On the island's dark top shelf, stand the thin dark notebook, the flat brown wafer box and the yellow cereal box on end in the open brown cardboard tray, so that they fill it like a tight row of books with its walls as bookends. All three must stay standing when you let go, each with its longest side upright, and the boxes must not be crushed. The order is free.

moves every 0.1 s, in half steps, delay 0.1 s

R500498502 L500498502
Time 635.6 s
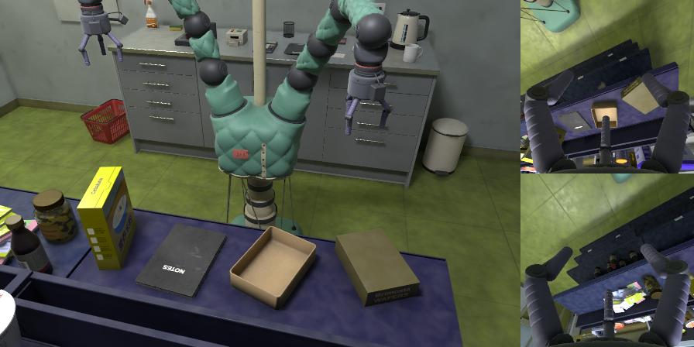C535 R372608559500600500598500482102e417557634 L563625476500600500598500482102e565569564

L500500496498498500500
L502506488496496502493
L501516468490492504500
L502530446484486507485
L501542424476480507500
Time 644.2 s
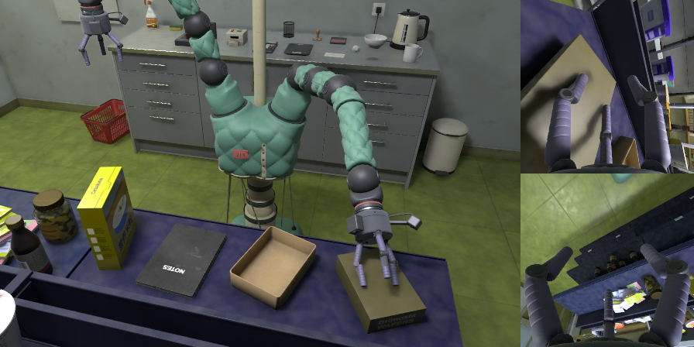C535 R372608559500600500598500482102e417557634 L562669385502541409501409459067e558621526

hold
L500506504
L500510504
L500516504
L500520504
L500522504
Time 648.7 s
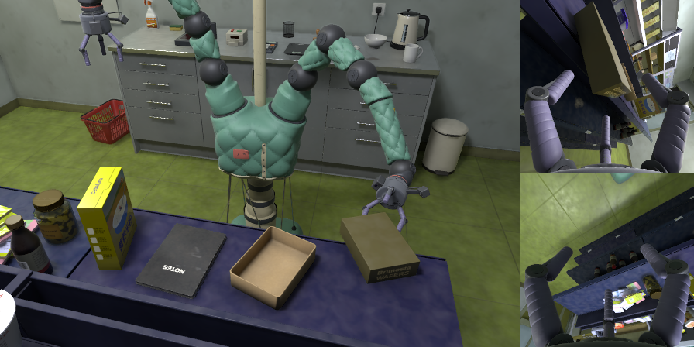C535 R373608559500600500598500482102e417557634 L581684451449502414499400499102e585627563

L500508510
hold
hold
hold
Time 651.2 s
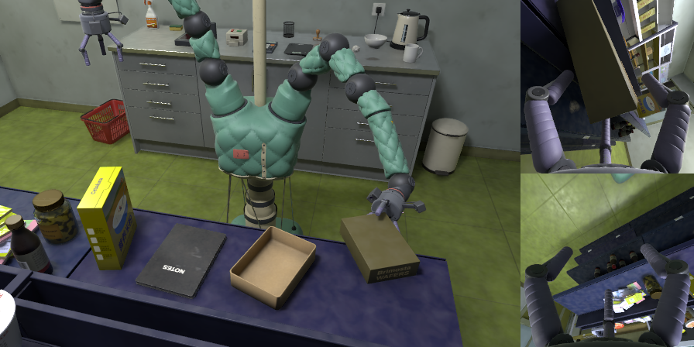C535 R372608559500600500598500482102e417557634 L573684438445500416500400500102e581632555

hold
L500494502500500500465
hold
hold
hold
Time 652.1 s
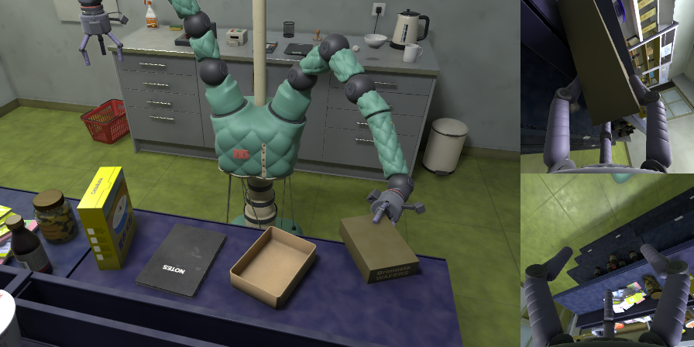C535 R373608559500600500598500482102e417557634 L573685438445500416500400500071e581632555

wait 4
L500492502
hold
hold
L500486504
L498478504
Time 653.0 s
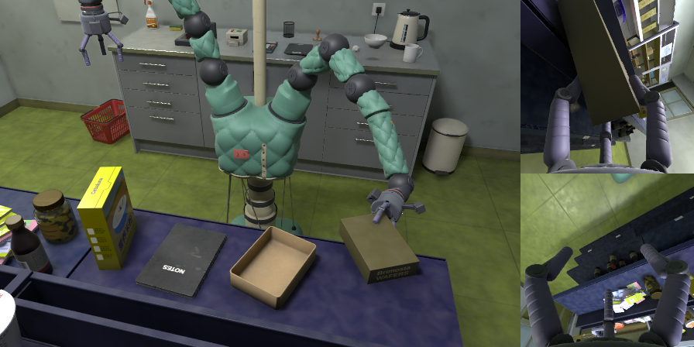C535 R373608559500600500598500482102e417557634 L573684438445501416500400499071e581632555

L492462506500496502500
L482448505502492504500
L466436499506486510500
L450430496509480514500
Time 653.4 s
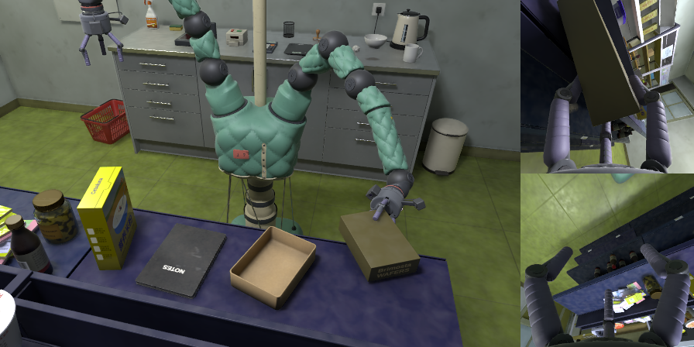C535 R373608559500600500598500482102e417557634 L571680438448502415501400497070e579625558

L436430491513474518500
L426432489515470519500
R498498504 L419434487519468519500
L417436485521468521500
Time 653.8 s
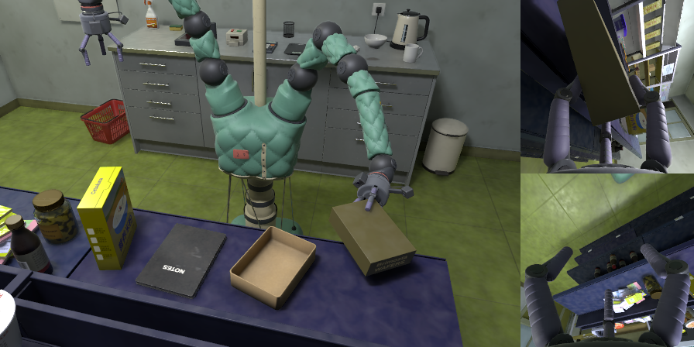C535 R372608559500600500598500482102e417557634 L559668436464507407514402487070e570613564

L419436485523468521500e437460533
L419438483525470523500e439472526
L423434481525474523500
L425432479527478525500
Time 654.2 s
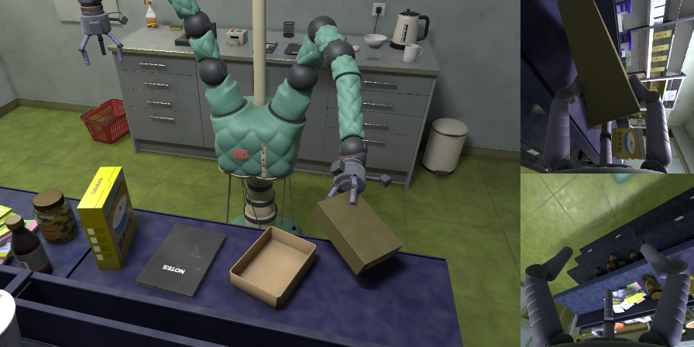C535 R372608559500600500598500482102e417557634 L546659432481520404529408475070e560606569

L431430475527482527500e462476490
L433430473529488531500
L439428468527492533500
L443430466527496535500e490442450
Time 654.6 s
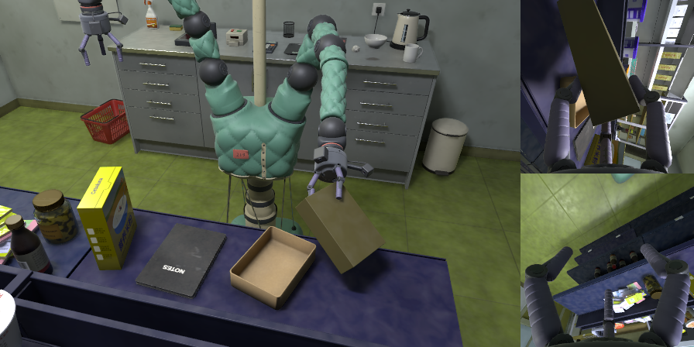C535 R372608559500600500598500482102e417557634 L536650428485533407545418463070e555600567

L449432466525498535500e496444444
L449434466525500537500e494456444
L447436468525498537500e486472447
L443440470527496535500
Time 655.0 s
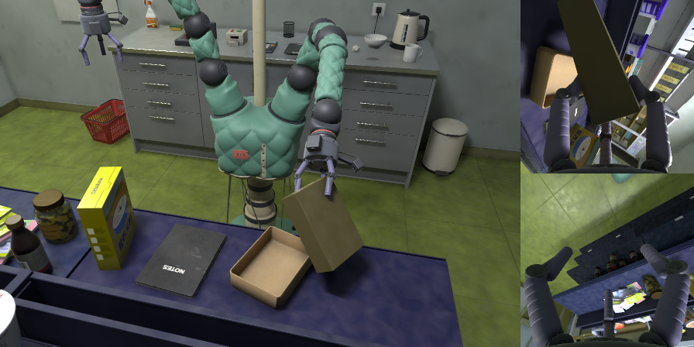C535 R372608559500600500598500482102e417557634 L526639421477547415562440450070e554592558

L439450474529492533500
L437456474531490531500
L433466477531490529500
L431474479531490529500
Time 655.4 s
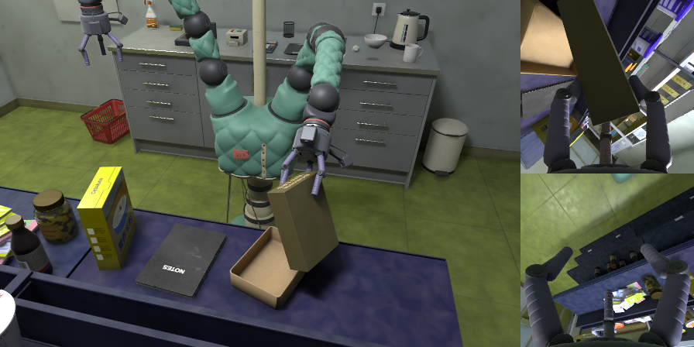C535 R372608559500600500598500482102e417557634 L515633417471559425574464443070e548593549

L431482481531490527500
L435488485529490525500
L443494488525492523500
L454500492521492519500
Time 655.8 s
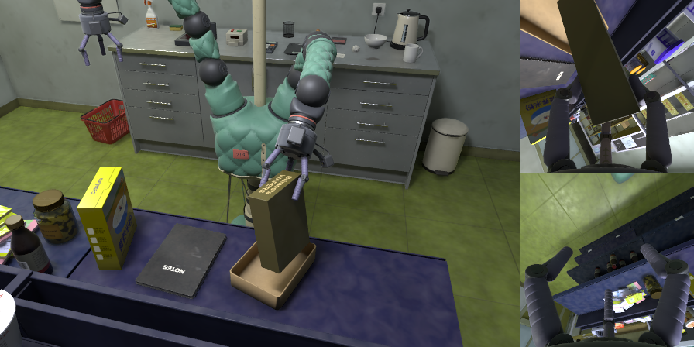C535 R372608559500600500598500482102e417557634 L504632413466568435581486442070e540599539

L464500493515494517500
L474500495511496514500
L484498497506498510500
L490498500504498506500
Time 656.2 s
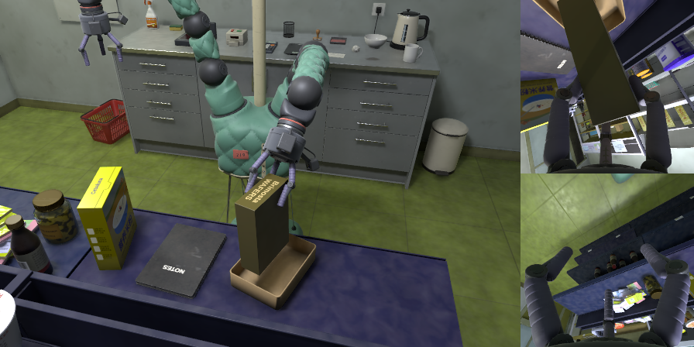C535 R372608559500600500598500482102e417557634 L499633412462570440583497444070e536604534

L496496502
hold
hold
hold
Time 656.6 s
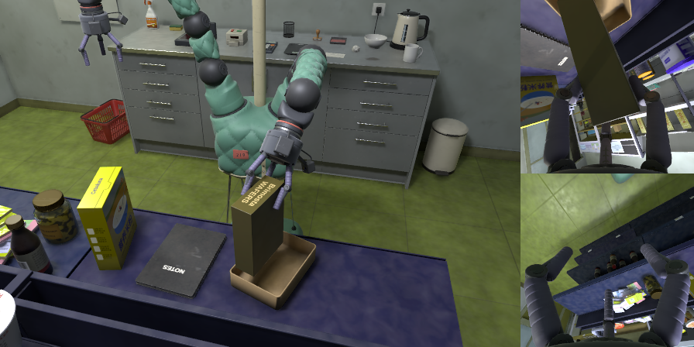C535 R372608559500600500598500482102e417557634 L498633411461571441583500445070e535605533

hold
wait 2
L506496506
hold
hold
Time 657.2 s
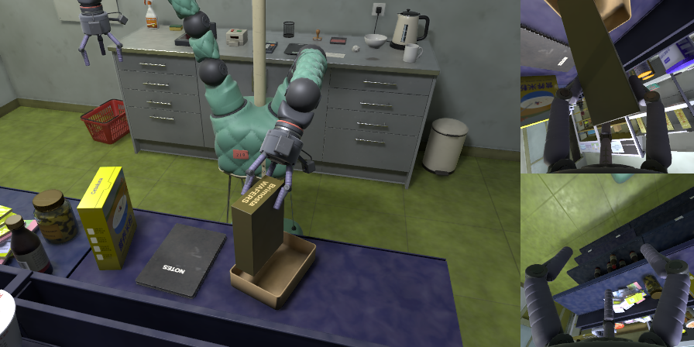C535 R372608559500600500598500482102e417557634 L498634412461571441583499444070e536605533

hold
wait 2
L502496504500498502500
L504500504
L504506504
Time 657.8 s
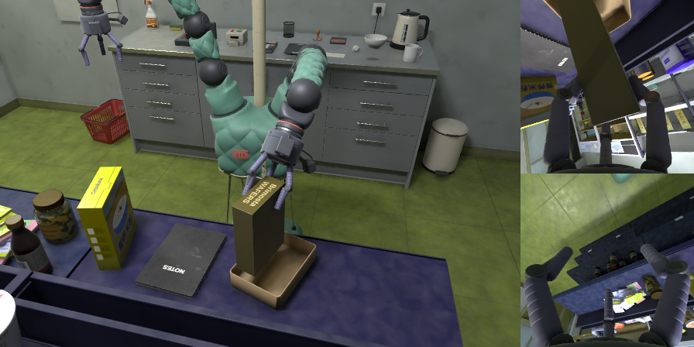C535 R372608559500600500598500482102e417557634 L498634412461571441583500445070e536605533

L504508504
L504508504
L504508506
L502508506
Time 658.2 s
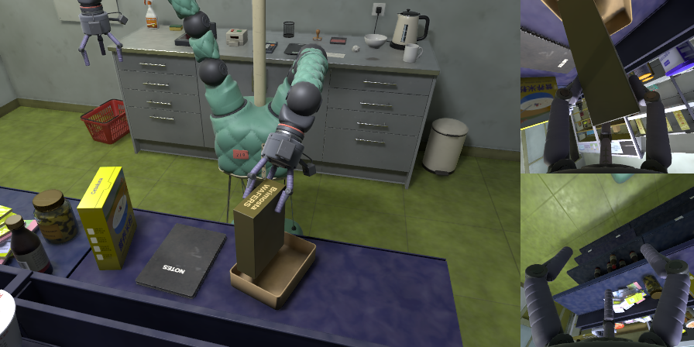C535 R372608559500600500598500482102e417557634 L499636411461571441584500445070e536605533

L502508504
L502508504
L502508504
L502508504
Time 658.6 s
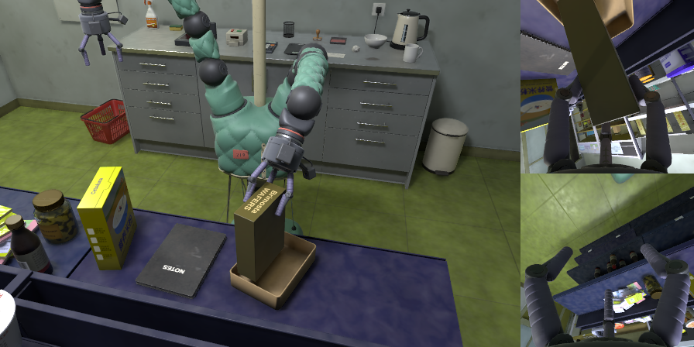C535 R372608559500600500598500482102e417557634 L499639411461571441584500445070e537606534

L502506504
L502506504498498500500
L502506504
L502506504
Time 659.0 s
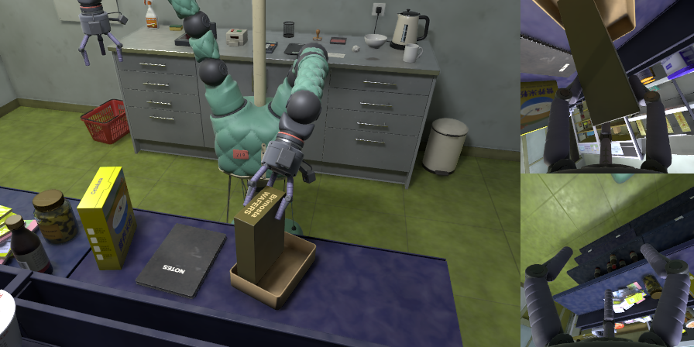C535 R372608559500600500598500482102e417557634 L499641411462571441584500446070e537606534

L502508506
L502508504
L502508504
L502508504
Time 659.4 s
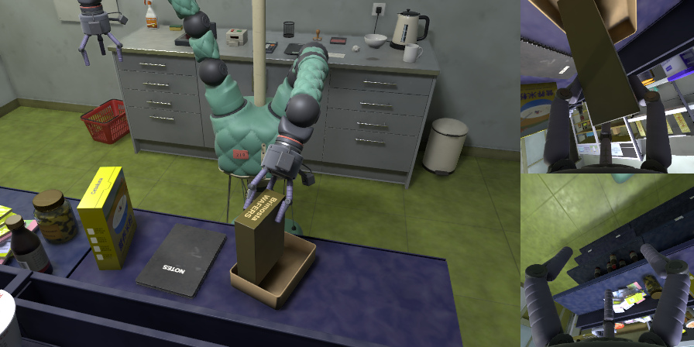C535 R372608559500600500598500482102e417557634 L499644411462571441584500446070e537606534

L502508504
L502508504
L502506504
L502506504
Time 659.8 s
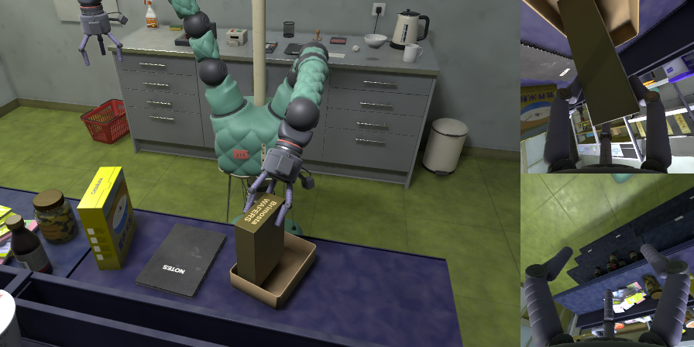C535 R372608559500600500598500482102e417557634 L499646412462571441584500446070e537607534

L504506504
L504506504
L502508504
L502508504
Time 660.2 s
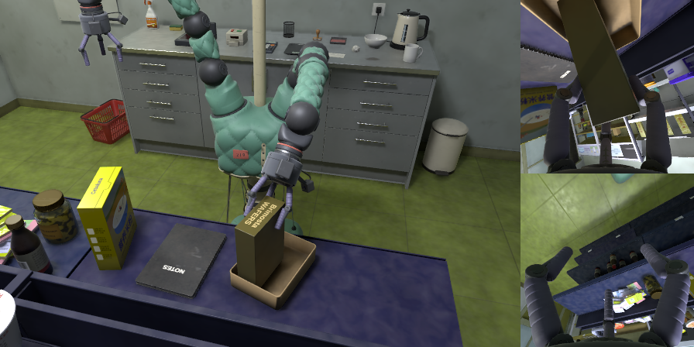C535 R372608559500600500598500482102e417557634 L499649411462571441584500446070e538607534

L502508504
L502508504
L502506504
L502506504
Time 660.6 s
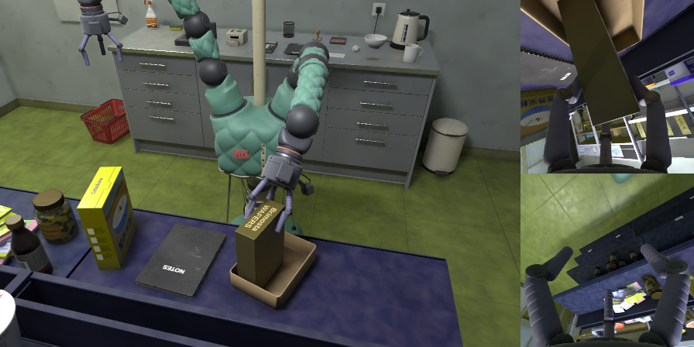C535 R372608559500600500598500482102e417557634 L499650412462571440584500446070e538607534

L502494504
hold
hold
hold
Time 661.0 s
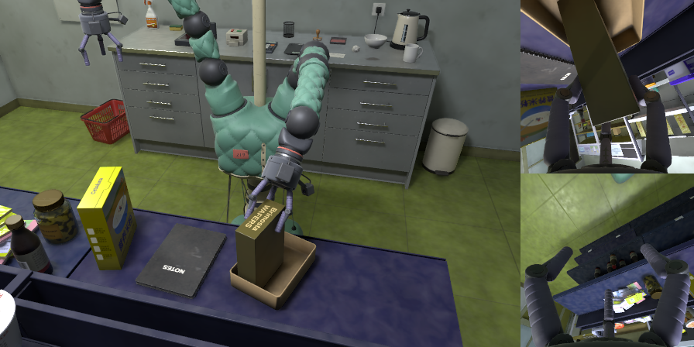C535 R372608559500600500598500482102e417557634 L499650412462571440584500446070e538607534

hold
hold
L502496502502500500514
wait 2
L500498504
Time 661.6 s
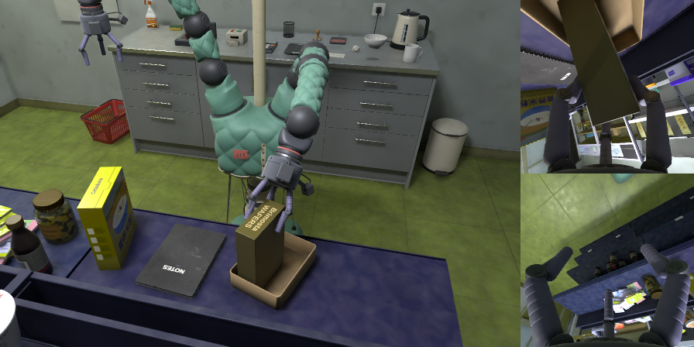C535 R372608559500600500598500482102e417557634 L499650411462571441584500446079e538608534

hold
L500500504
hold
hold
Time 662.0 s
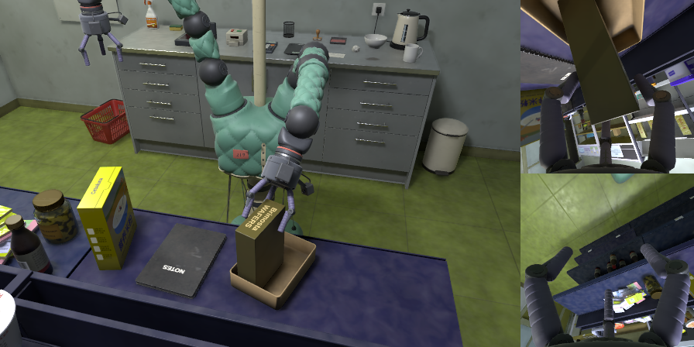C535 R372608559500600500598500482102e417557634 L498650412462571441584500446084e538608534

hold
L504490506
L508484512
L513470520
L517456525
L519442533
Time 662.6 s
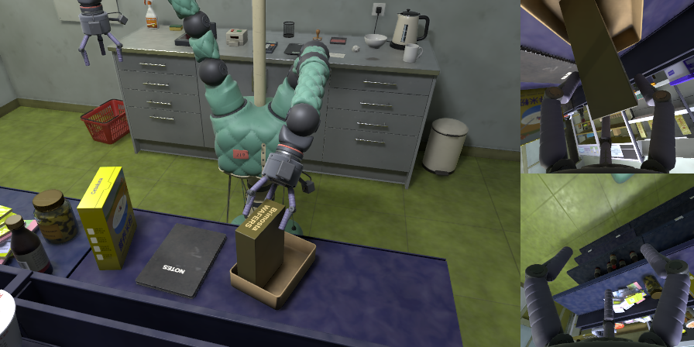C535 R372608559500600500598500482102e417557634 L500648413462571441584500446084e539604536

L520438539
L506442544498502496500
L486450547494504494504
L454464552492506488500
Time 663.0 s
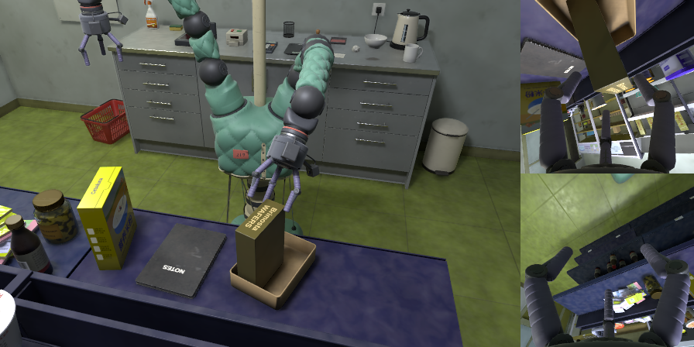C535 R372608559500600500598500482102e417557634 L501638420462571440584498445084e542596542

L426476555487506482507
L402488558485508479500
L388494559481508477511
L382498561481508475500
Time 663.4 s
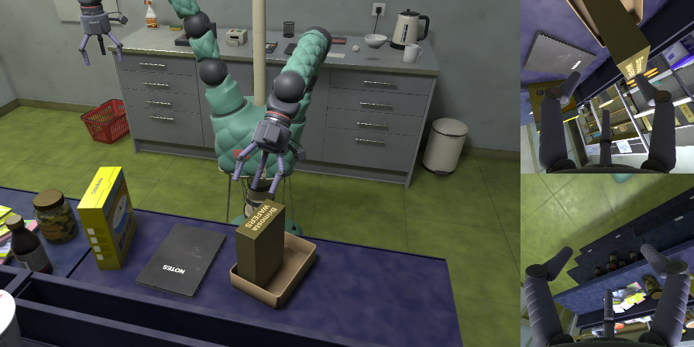C535 R372608559500600500598500482102e417557634 L487635429467570436581485443096e537590550

L382498563481510475500
L382498565481510475500
L385498567481510475505e439512536
L385498567481508477500
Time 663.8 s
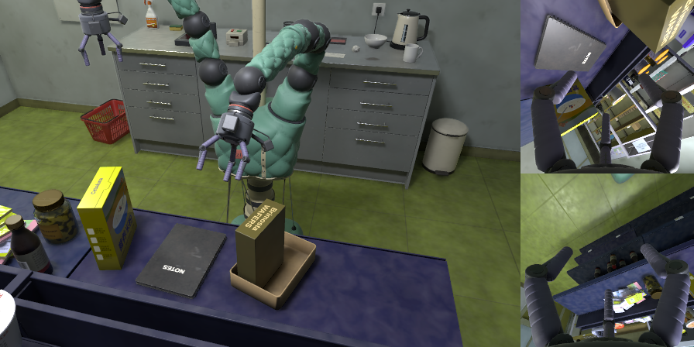C535 R372608559500600500598500482102e417557634 L467636439474567430574467441100e528589557

L385498567481508477500
L382498563481508477500
L380498557479510475500
L378502549479510475500
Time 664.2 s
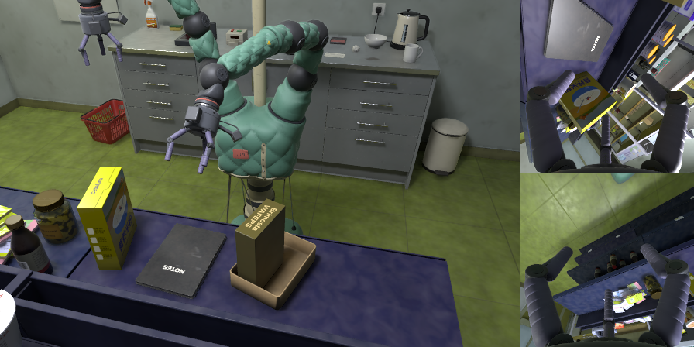C535 R372608559500600500598500482102e417557634 L447636449480562424565451442100e517592562

L375502539479508473500
L373506531479508473500
L375510523479506475500
L383514519481506477500
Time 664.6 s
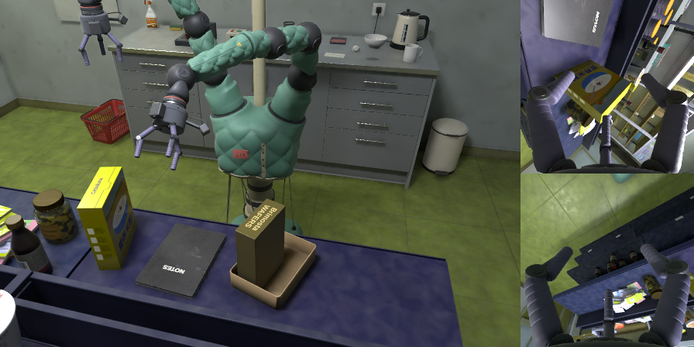C535 R372608559500600500598500482102e417557634 L426637454485556418554435446100e501599562

L398516514483506481500
L424512511487504484500
L450508508492504490500
L474504507494502494500
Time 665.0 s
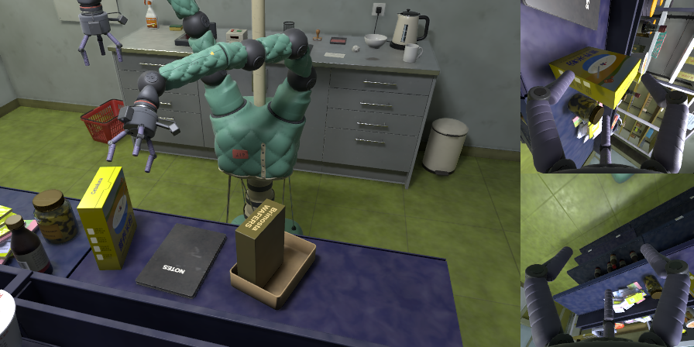C535 R372608559500600500598500482102e417557634 L411640456489551415545426450100e488607562

L488500504
hold
hold
hold
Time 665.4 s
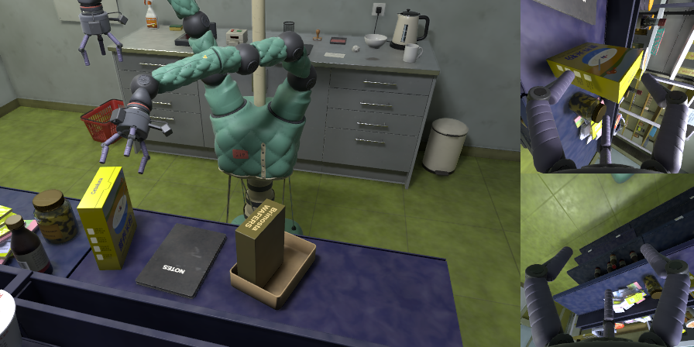C535 R372608559500600500598500482102e417557634 L409641456489550414544425451100e486608562

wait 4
L506496502
hold
hold
L504496502
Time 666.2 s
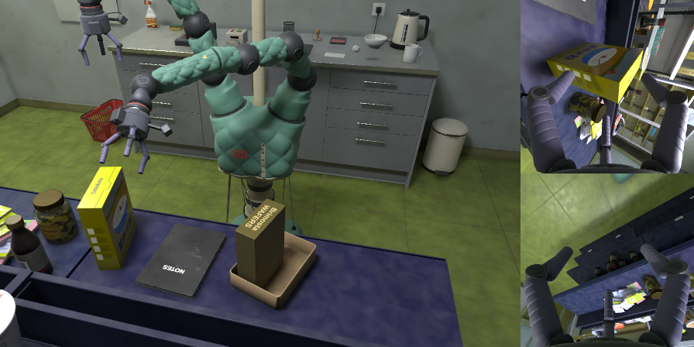C535 R372608559500600500598500482102e417557634 L410641456489550414544425451100e486608562

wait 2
L502500496
L502504490
L499510478502500500500
L497516468
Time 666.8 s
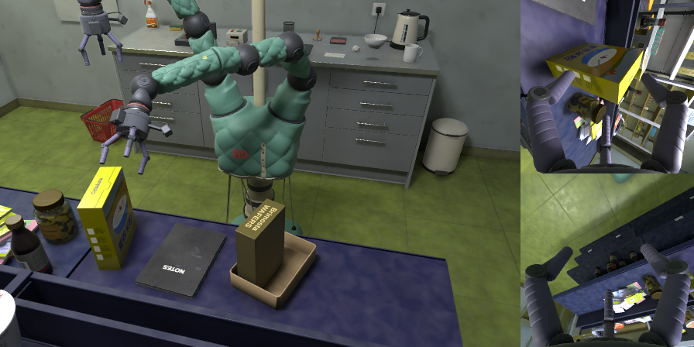C535 R372608559500600500598500482102e417557634 L409642454489550414544425451100e485610561

L496522460e477532469
L496526454e475538465
L496526454e477540467
L498526456e477546469
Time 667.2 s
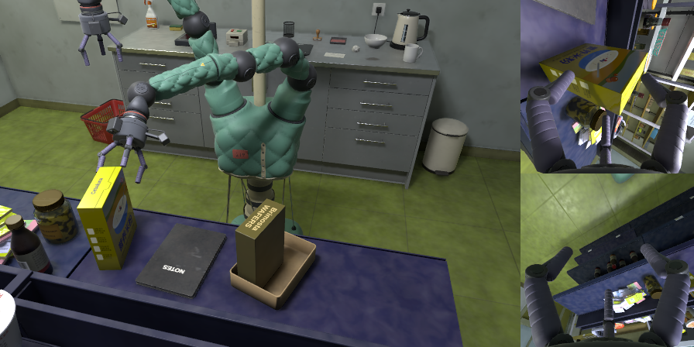C535 R372608559500600500598500482102e417557634 L408646447489551415544425450100e482615556

L499520464e479534471
L499512474e485524479
hold
hold
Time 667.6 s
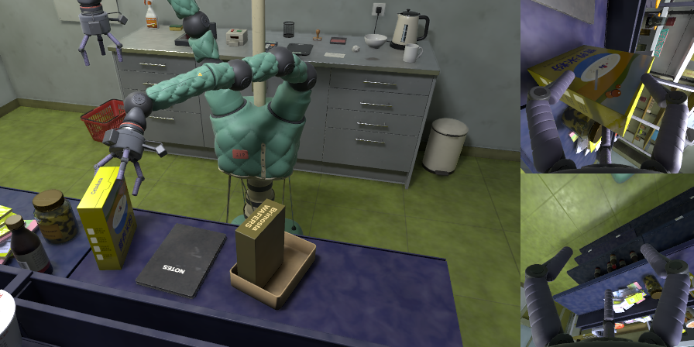C535 R372608559500600500598500482102e417557634 L407649442489551415544425450100e480619552

hold
L504498502500500500472
hold
hold
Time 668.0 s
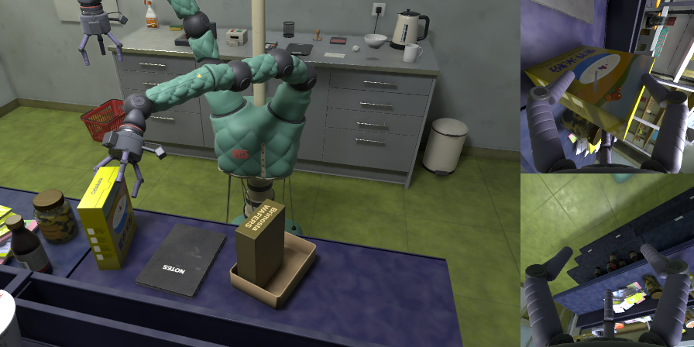C535 R372608559500600500598500482102e417557634 L407649441489551414544425450100e479619552

L504496504
hold
hold
hold
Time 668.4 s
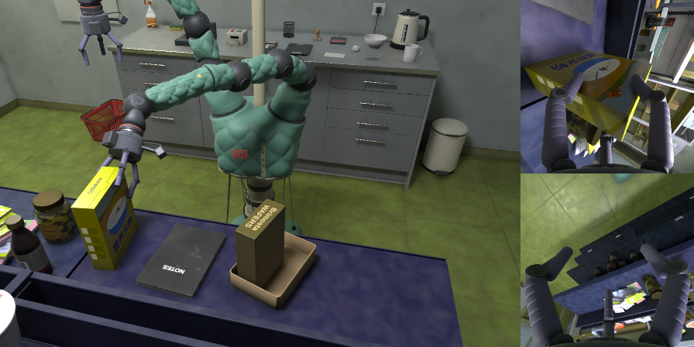C535 R372608559500600500598500482102e417557634 L407649441489550414545425450077e479619552

hold
L504492504
L506484502
L516466499
L530446493498502498500
L555424484496504500500
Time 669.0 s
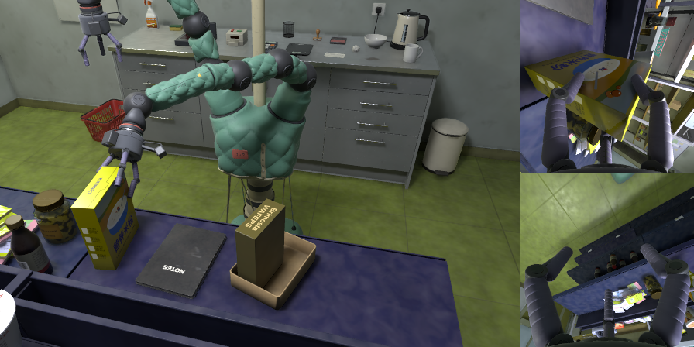C535 R372608559500600500598500482102e417557634 L410645440489552415543425449077e481616552

L577410477494506500500
L601412470496508498500
L613414464496510496500
L620418459494510496500
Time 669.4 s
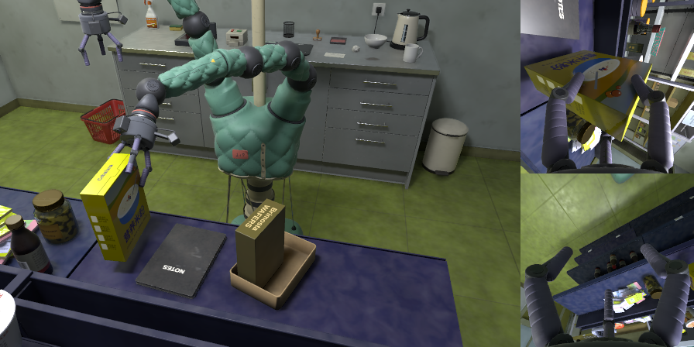C535 R372608559500600500598500482102e417557634 L423634436486551415540424448077e493603551

L622420459494512496500
L622420459494510496500
L622418459494510496500
L622418459494510496500
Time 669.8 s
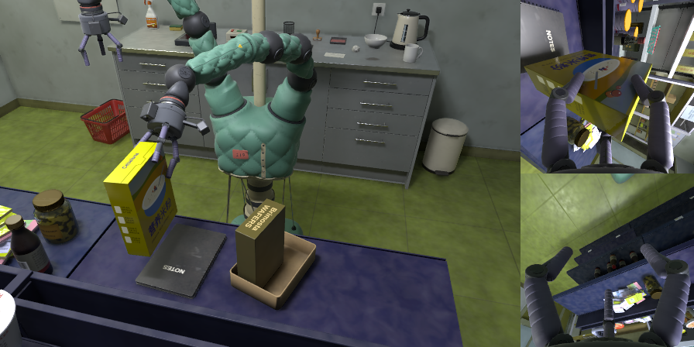C535 R372608559500600500598500482102e417557634 L442622428482550415534422447077e508592549

L622416459494510496500
L623418461494510496500
L625418463494510496500
L625420463494510496500
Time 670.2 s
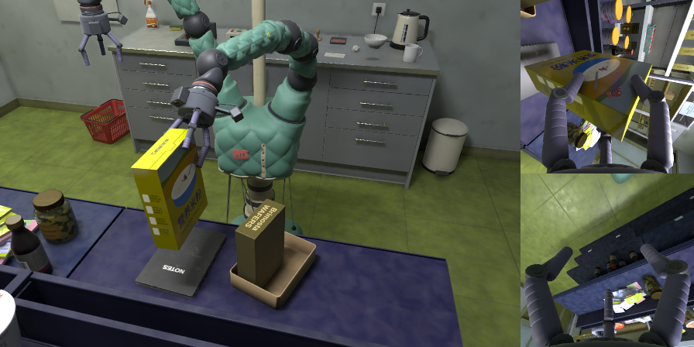C535 R372608559500600500598500482102e417557634 L462610421478549416529421446077e521585548

L627422463494508496500
L629426463494508496500
L631434463494508496500
L635444463494510496500
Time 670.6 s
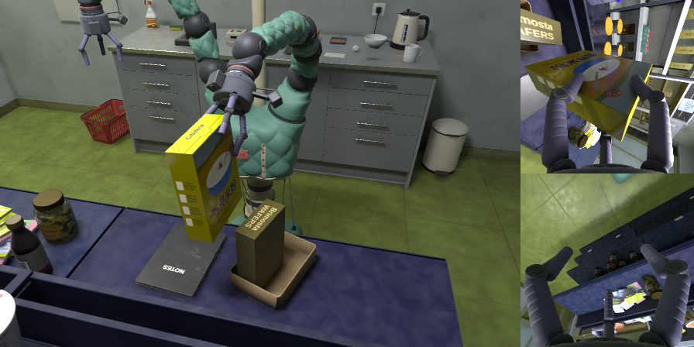C535 R372608559500600500598500482102e417557634 L483599415474549416524419446077e531583546

L637458465494512496500
L639480466496512496500
L637500469496512498500
L629528475498512500500
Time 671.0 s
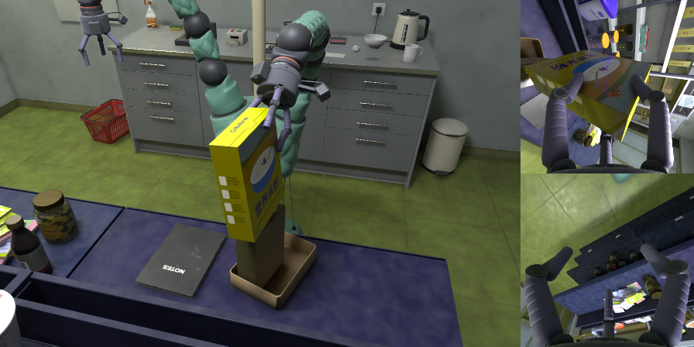C535 R372608559500600500598500482102e417557634 L507595408468548418517418445077e540585543

L617554481500514502500
L596582494502512504500
L572602503504512508500
L547606514504510510500
